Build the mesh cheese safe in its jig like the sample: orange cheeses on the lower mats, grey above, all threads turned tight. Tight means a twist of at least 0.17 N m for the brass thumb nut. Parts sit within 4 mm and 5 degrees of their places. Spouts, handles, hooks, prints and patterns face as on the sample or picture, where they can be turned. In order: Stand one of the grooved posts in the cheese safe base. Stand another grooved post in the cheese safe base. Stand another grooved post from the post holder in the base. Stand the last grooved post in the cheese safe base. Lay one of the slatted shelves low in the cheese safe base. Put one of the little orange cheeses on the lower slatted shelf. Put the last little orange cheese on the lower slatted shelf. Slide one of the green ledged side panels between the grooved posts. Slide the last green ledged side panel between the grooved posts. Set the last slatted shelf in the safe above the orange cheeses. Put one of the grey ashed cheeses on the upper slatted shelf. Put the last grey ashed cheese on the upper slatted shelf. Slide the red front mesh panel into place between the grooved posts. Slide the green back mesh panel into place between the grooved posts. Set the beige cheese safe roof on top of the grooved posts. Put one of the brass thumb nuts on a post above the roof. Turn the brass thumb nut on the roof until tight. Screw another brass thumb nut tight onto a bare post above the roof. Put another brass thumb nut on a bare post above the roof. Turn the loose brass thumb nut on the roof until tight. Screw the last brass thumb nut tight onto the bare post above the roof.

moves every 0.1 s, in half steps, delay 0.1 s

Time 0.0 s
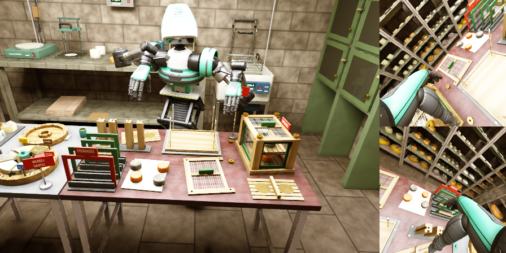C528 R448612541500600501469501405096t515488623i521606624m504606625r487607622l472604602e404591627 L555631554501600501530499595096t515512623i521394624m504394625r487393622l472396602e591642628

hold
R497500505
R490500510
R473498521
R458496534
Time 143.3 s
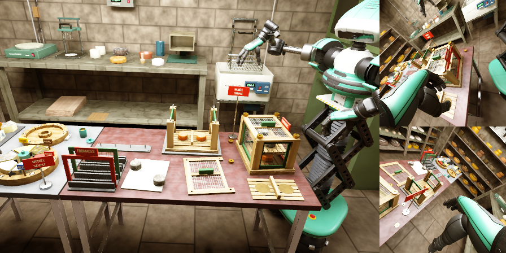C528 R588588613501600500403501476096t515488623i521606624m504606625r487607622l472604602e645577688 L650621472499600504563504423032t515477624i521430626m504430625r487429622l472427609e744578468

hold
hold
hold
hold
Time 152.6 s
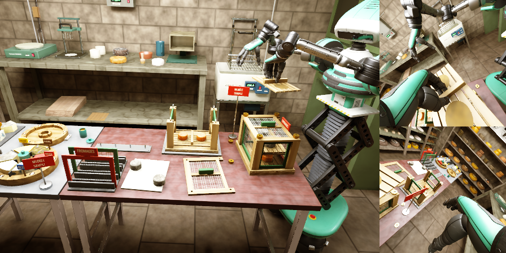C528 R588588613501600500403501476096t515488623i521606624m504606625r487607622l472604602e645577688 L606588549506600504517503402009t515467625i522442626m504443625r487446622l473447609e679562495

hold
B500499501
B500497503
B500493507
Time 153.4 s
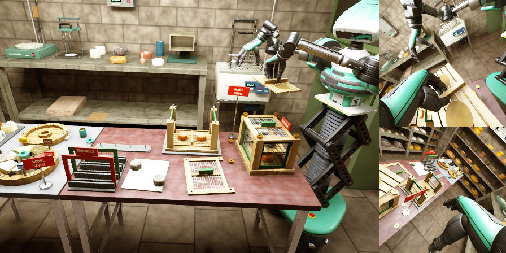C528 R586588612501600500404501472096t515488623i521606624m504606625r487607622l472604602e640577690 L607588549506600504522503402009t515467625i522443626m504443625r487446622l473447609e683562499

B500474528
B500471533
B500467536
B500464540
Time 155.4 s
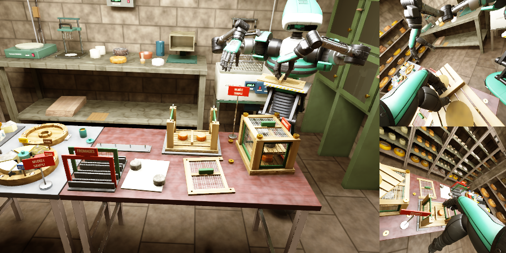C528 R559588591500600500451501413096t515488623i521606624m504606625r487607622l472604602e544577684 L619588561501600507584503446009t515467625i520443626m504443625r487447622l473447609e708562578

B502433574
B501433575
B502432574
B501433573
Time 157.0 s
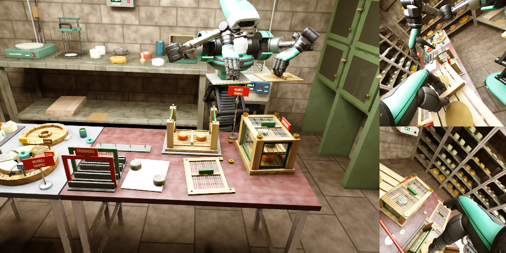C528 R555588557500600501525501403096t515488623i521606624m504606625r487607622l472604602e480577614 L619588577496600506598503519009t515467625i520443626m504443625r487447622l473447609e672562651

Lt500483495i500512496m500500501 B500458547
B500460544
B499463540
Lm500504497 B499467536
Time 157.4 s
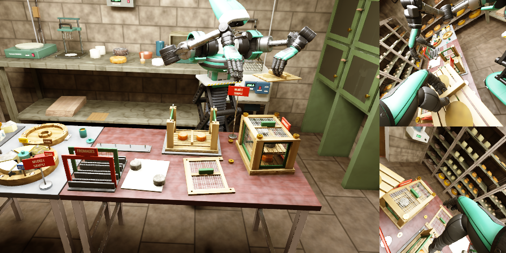C528 R557588552500600501537501407096t515488623i521606624m504606625r487607622l472604602e475577599 L618588579495600505595503531009t515467625i521443626m504443626r487446622l473447609e662562659

B499471532
B500474529
Lm500502499 B500477525
B500481521
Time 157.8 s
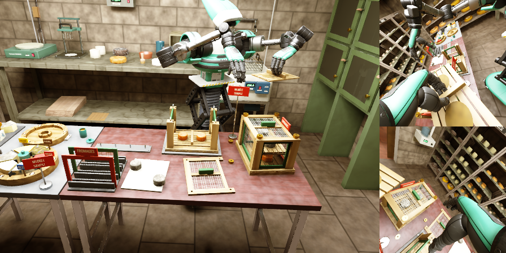C528 R558588549500600501545501411096t515488623i521606624m504606625r487607622l472604602e473577588 L617588581495600505592503539009t515468625i521443626m504444625r487447622l473447609e654562664

B500485516
B499489512
B499493508
hold
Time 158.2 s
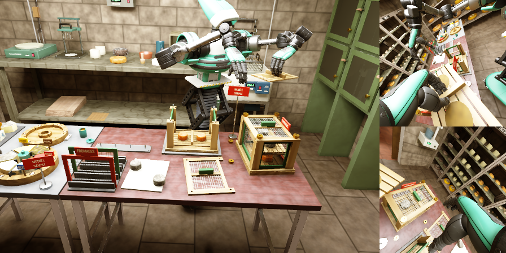C528 R559588547500600501548501412096t515488623i521606624m504606625r487607622l472604602e472577583 L616588582495600505591503542009t515468625i521443626m504444625r487447622l473447609e650562666

Lm500501500 B499497502
B497493503
B495486506
B492479509
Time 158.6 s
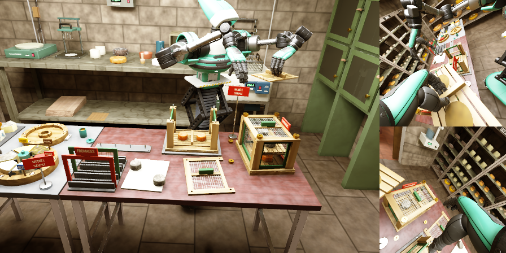C528 R559588547499600501549501413096t515488623i521606624m504606625r487607622l472604602e471577582 L616589582494600504590503543009t515468625i521443626m504443625r487446622l473447609e647562667

B489473512
B487467514
B485462516
B484458519
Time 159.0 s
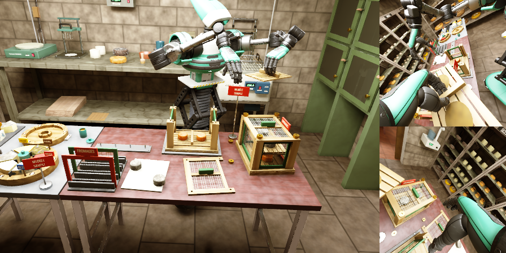C528 R548588546500600501553501415096t515488623i521606624m504606625r487607622l472604602e461577578 L603588583494600504588503547009t515468625i521443626m504443625r487446622l473447609e635562669

B482455521
B482452521
B481450522
B480449523
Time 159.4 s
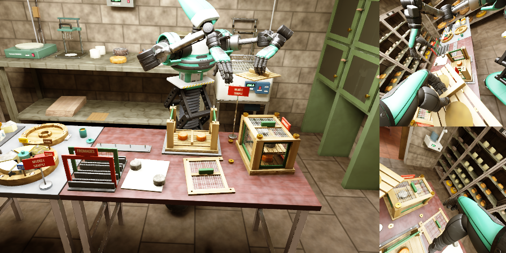C528 R538588543500600501557501418096t515488623i521606624m504606625r487607622l472604602e447577570 L591588584494600504586503552009t515468625i521443626m504443625r487446622l473447609e615562671

B480448523
B480449522
B481450521
B481453521
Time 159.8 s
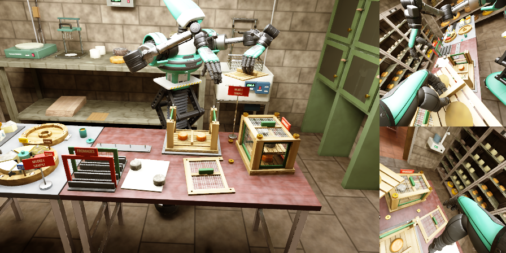C528 R525588540500600501562501422096t515488623i521606624m504606625r487607622l472604602e433577561 L575588584494600504582503557009t515468625i521443626m504443625r487446622l473447609e594562673

B483456519
Lt501482494m501500500 B485461518
B487466515
B488471513
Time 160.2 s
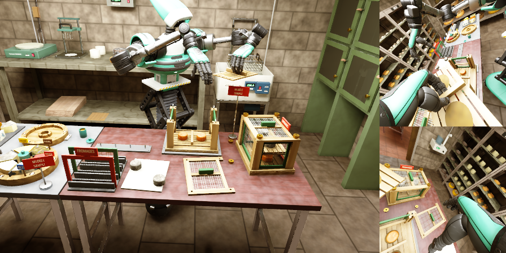C528 R514588537500600501566501425096t515488623i521606624m504606625r487607622l472604602e422577553 L562588583494600503579503561009t515467625i521443626m504443625r487446622l473447609e577562673

B490476510
B493482508
B496489505
hold
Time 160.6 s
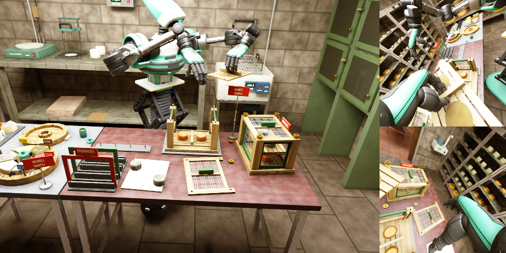C528 R509588535500600501568500426096t515488623i521606624m504606625r487607622l472604602e417577549 L556588582494600503578503563009t515467625i521443626m505443626r487446622l473447609e569562673

hold
hold
hold
hold
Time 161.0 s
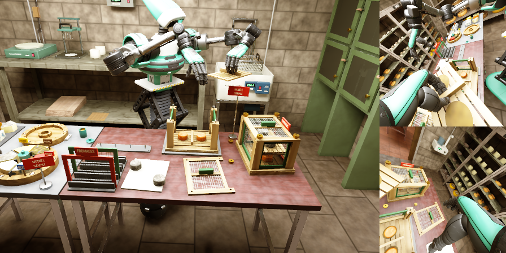C528 R511588535500600501568501427096t515488623i521606624m504606625r487607622l472604602e417577549 L557588583494600503578503563009t515467625i521443626m505443626r487446622l473447609e569562673

hold
hold
hold
hold
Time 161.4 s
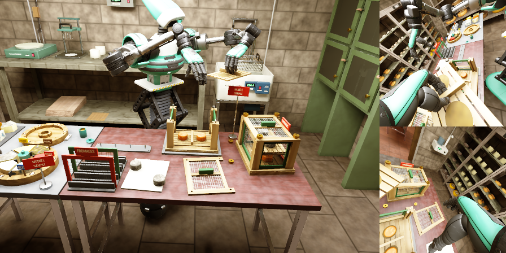C528 R510588535500600501568501427096t515488623i521606624m504606625r487607622l472604602e417577549 L557588582494600503578503563009t515467625i521443626m505443626r487446622l473447609e569562673

R496504499 L494496499500502500500
R489512494500498500500 L485492495500508500500
R475524488500496500500 L469490488500514500500
R466536482500494500500 L456490480500522500500
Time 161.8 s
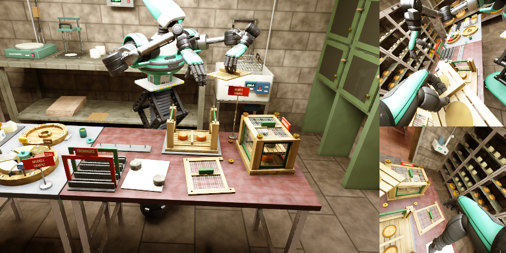C528 R508590534500600501569501427096t515488623i521606624m504606625r487607622l472604602e414578549 L554587582494600503581503559009t515467625i521443626m505443626r487446622l473447609e568562670

R457548478500492500500 L440496473500528500500
R450556473500490500500 L431504468502534500500
R446560472500490500500 L425514467502538500500e459502434
R446560472500490500500 L422524466500540500500e454504431
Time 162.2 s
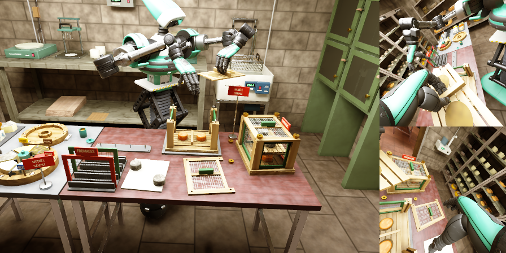C528 R499601529499600500573501432096t515488623i521606624m504606625r487607622l472604602e401582552 L541588575495600505592503539009t515467625i521443626m505443626r487446622l473447609e562562658

R452554474500492500500 L422536466500540500500e451512436
R461544479500492500500 L425548467500538500500e449518436
R473530487 L431564468500534500500
R484520493 L438578471500532498500
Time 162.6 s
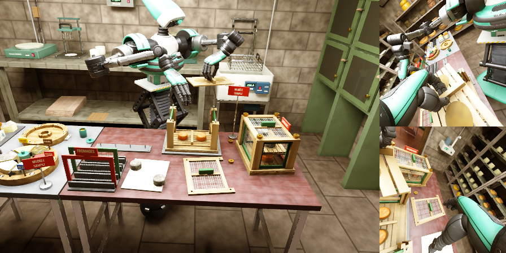C528 R490611524499600500577501436096t515488623i521606624m504606625r487607622l472604602e391583556 L525600567496600507599503511009t515467625i521443626m505443626r487446622l473447609e552566646

R493506497500498500500 L442588474500528500500
L449596479500526500500t502483494m499500500r501504498
L456602482500522500500e453544464
L463600485500520498500e452540470
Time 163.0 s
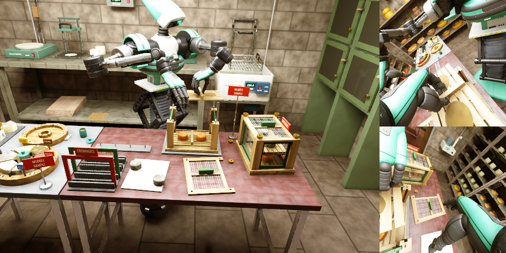C528 R490611524499600500577501437096t515488623i521606624m504606625r487607622l472604602e390583556 L515620563498600508600503494009t516467625i521443626m504443626r487447622l473447609e542575637

L469588488498514500500t501483495i499513495m500504498r501503499e456536474
L476576490498512500500e461536477
L484552493
L491534498500504498500i499512495m501502499
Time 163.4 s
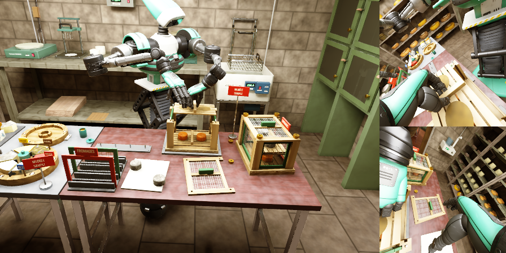C528 R489612524499600501577501437096t515488623i521606624m504606625r487607622l472604602e390582557 L510634561498600508599503486009t516468625i521443626m504444625r488447622l473447609e534582632

L498510498
hold
hold
L500498500
hold
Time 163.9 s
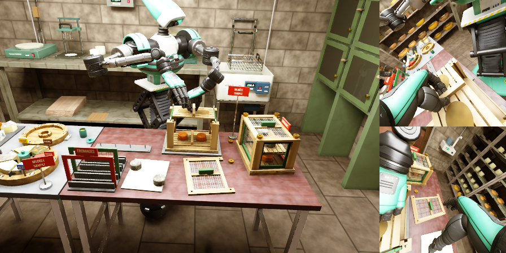C528 R490611524499600500577501437096t515488623i521606624m504606625r487607622l472604602e390582557 L510635561499600507599502486009t516468625i521443626m504444625r488447622l473447609e533583632

hold
L500500500
L498504500502500498500
L498506500
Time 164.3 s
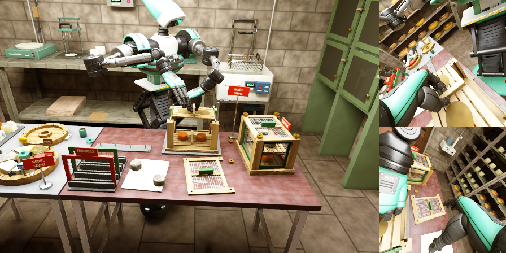C528 R490612524499600500577501437096t515488623i521606624m504606625r487607622l472604602e390582557 L510636561499600508599502486009t516468625i521443626m504444625r488447622l473447609e532583632

L498504500501500496500
L498502500
hold
hold
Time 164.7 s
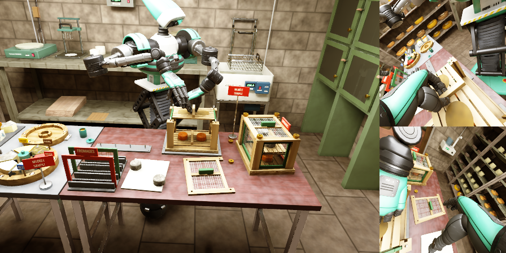C528 R490612524499600500577501437096t515488623i521606624m504606625r487607622l472604602e390582557 L510637561501600508599500486009t516468625i521443626m504444625r488447622l473447609e531583631

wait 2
L500502500m500501500
L500508500
L500512500
L500514502
L500510502
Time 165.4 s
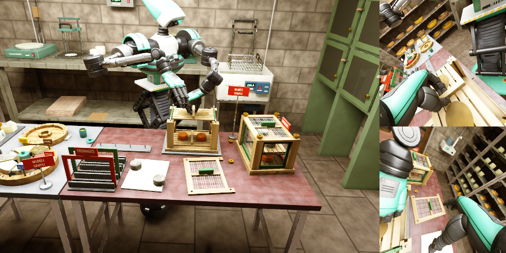C528 R490612524499600500577501437096t515488623i521606624m504606625r487607622l472604602e390582557 L510639560501600508599500486009t516468625i521443626m504444625r488447622l473447609e531584631

hold
hold
hold
L498516500
L498536500
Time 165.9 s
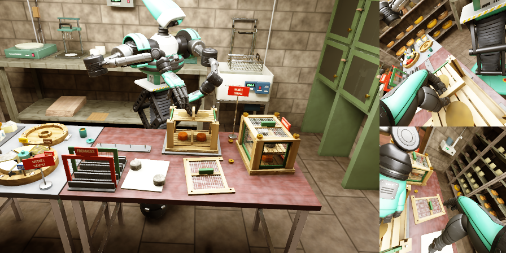C528 R490612524499600500577501437096t515488623i521606624m504606625r487607622l472604602e390582557 L510641561501600508599500486009t516468625i521443626m504444625r488447622l473447609e531585631

L500550502
L500550502
L500550500
L498546500500502500500
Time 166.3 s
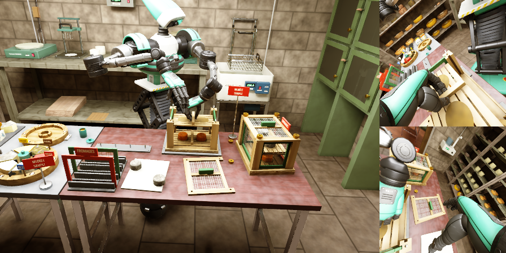C528 R490612524499600500577501437096t515488623i521606624m504606625r487607622l472604602e390582557 L510650561501600509599500486009t516468625i521443626m504444625r488447622l473447609e527590630

L498536500
L500524500
L500510500
hold
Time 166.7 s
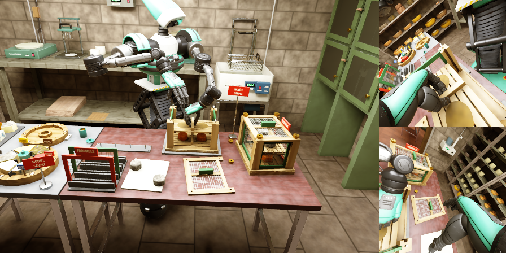C528 R490612524499600500577501437096t515488623i521606624m504606625r487607622l472604602e390582557 L510657561501600509599500485009t516468625i521443626m504444625r488447622l473447609e520593629

hold
hold
Lt500491498i500506498m500501500r500501499
Lt501500500i500501500m500501500r500501500
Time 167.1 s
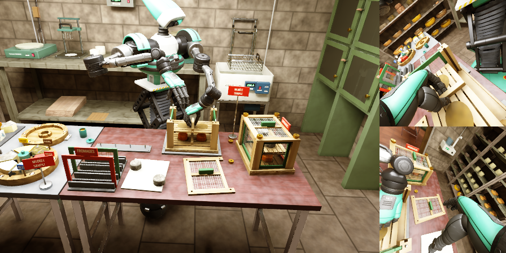C528 R490612524499600500577501437096t515488623i521606624m504606625r487607622l472604602e390582557 L510657561501600509599500485012t516470626i521442626m504443625r487446622l473447609e520593629

Lt500501500i500499500m500499500r500499500l500499500
Lt500501500i500498500m500498500r500498500l500498500
Lt500501500i500498500m500497500r500497500l500497500
Lt500502500i500497500m500496500r500497500l500496500
Lt500506499i500492499m500491500r500491500l499489500
L500500500t500507499i500489499m500489500r500487500l498485500
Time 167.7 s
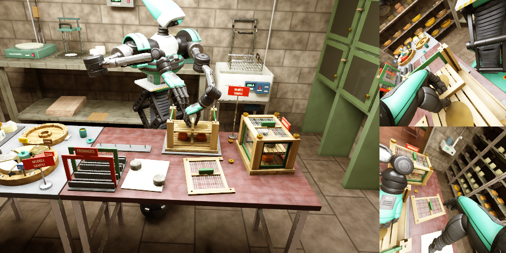C528 R490612524499600500577501437096t515488623i521606624m504606625r487607622l472604602e390582557 L510657561501600509599500485019t516472625i521438626m504438625r487442622l472441609e520593629

Lt499505499r500488500l500487500
Li500496500l501492500
Lr500497500
hold
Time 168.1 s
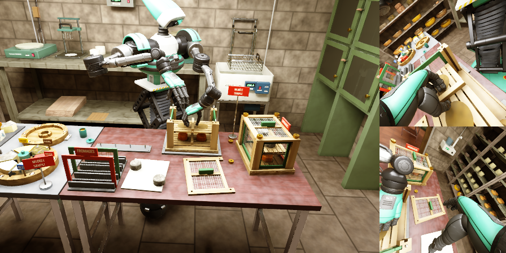C528 R490612524499600500577501437096t515488623i521606624m504606625r487607622l472604602e390582557 L510657561501600509599500485032t515477624i521430625m504430625r487429622l472427609e520593629

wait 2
L502494502500498500500
L503488506
L511476514498492500500t500499500e595486529
L517462525498486500500
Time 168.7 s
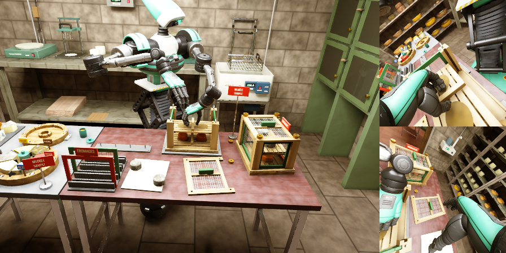C528 R489612524499600500577501437096t515488623i521606624m504606625r487607622l472604602e390582557 L510656561501600509599500486032t515477624i521430625m504430625r487429622l472427609e529592631

L528450541500478500500
L535442555498472502500
L540440564498466502500
L544444571498462502500
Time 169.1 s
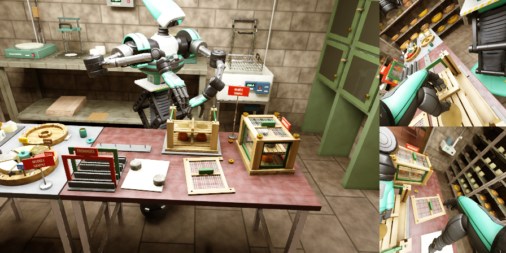C528 R490612524500600501577501437096t515488623i521606624m504606625r487607622l472604602e390582557 L517644571500600507600499506031t515476624i521430625m504430626r487429622l472427609e554586647

L544450573500462500500e587468604
L545454575500462500500e573466606
L544456573500462500500e558468605
L544458573498462500500e549474611
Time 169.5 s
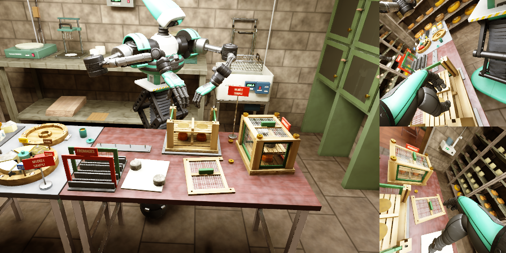C528 R490611524499600500577501437096t515488623i521606624m504606625r487607622l472604602e390582557 L525635584499600506596499529031t515476624i521430625m504430625r487429622l472427609e569580668

L544458573498462500500e540474613
L545460575500462500500e529476611
L544458573500462500500e519480610
L546458571500462500500e509478612
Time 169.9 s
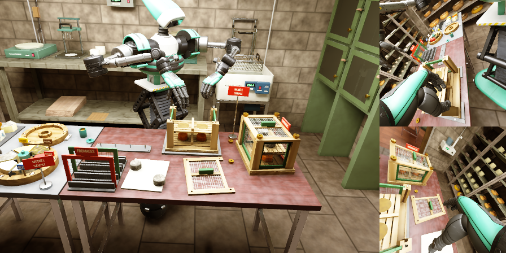C528 R490612524499600501577501437096t515488623i521606624m504606625r487607622l472604602e390583557 L534627599498600504584499554031t515476624i521430625m504430625r487429622l472427609e575575691

L544460573500462500500
L544458573500462500500
L544460573500462500500
L546458571500460498500
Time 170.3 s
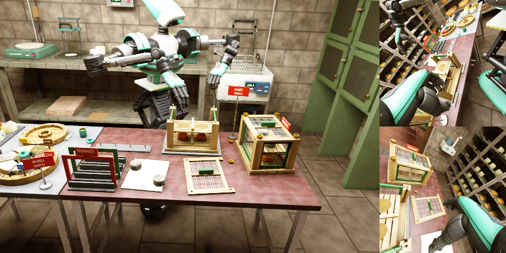C528 R490612524499600500577501437096t515488623i521606624m504606625r487607622l472604602e390582557 L542619614497600503567500575031t515476624i521430625m504430625r487429622l472427609e574573714

L546458571500460498500
L544460573500462498500
L544460573500462500500
L544458573502462500500
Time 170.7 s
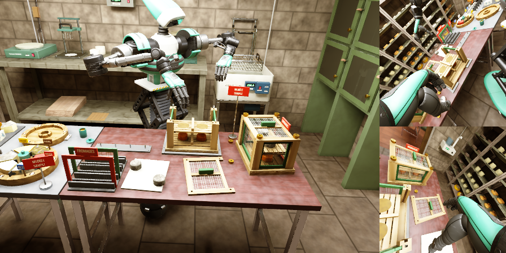C528 R490612524499600501577501437096t515488623i521606624m504606625r487607622l472604602e390582557 L551611629498600501544500590031t515476624i521430625m504430625r487429622l472427609e566574734

L544458571502462498500
L544458571502462498500
L544460571500462498500
L544460571500462498500e455522551
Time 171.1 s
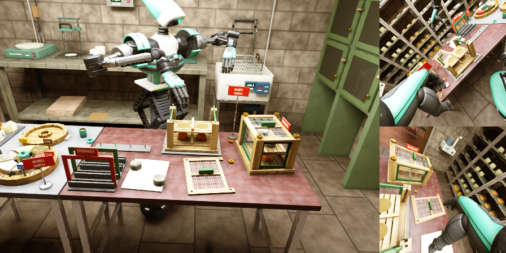C528 R490612524499600500577501437096t515488623i521606624m504606625r487607622l472604602e390582557 L560602644499600501518500598031t515476624i521430625m504430625r487429622l472427609e556577748

L541462566502466498500e463522540
R500500500 L535468556502470500500e468520526
L528474541502478500500e477514517
L519484527502484500500
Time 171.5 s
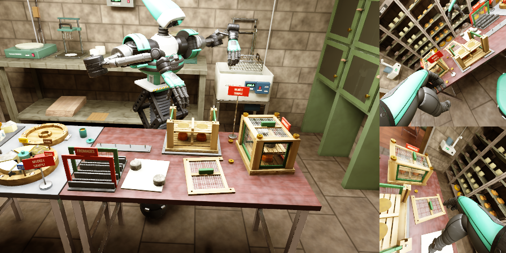C528 R490611524499600500577501437096t515488623i521606624m504606625r487607622l472604602e390583557 L568595657499600500494500600031t515476624i521430625m504430625r487429622l472427609e549581755

L509490515
L503496506
L500498500500500500500
L500500500
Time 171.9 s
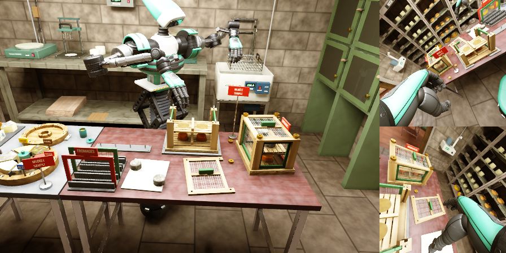C528 R490612524499600500577501437096t515488623i521606624m504606625r487607622l472604602e390583557 L569594659500600501489499599031t515476624i521430625m504430625r487429622l472427609e548581755

hold
hold
R500500502502502498500
R505500507507504495500
R511500514514506489500
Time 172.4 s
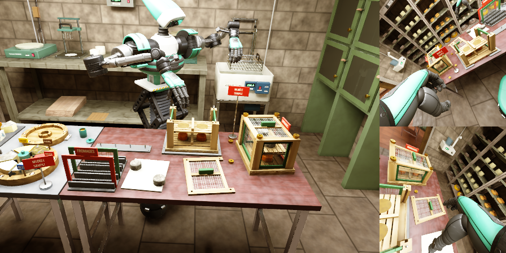C528 R490612525502600504576501435096t515488623i521606624m504606625r487607622l472604602e390583557 L569594660500600501489499599031t515476624i521430625m504430625r487429622l472427609e548582756

R516498521521508484500
R522496528530514476500e493494503
R527490534539518470500e487490507
R532484539549522466500e487494507
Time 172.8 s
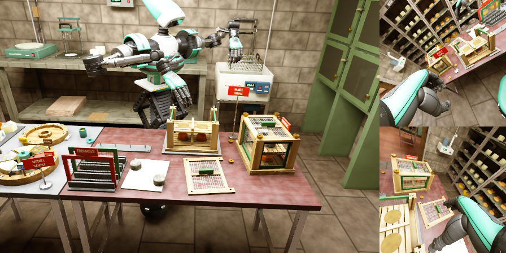C528 R496610532520595525570504428096t515488623i521606624m504606625r487607622l472604602e388582557 L569594659500600501489499599031t515476624i521430625m504430625r487429622l472427609e548582755

R534474542558526463500e489492506
R534468542568532461500
R535454536577538457500
R535442526587544455500
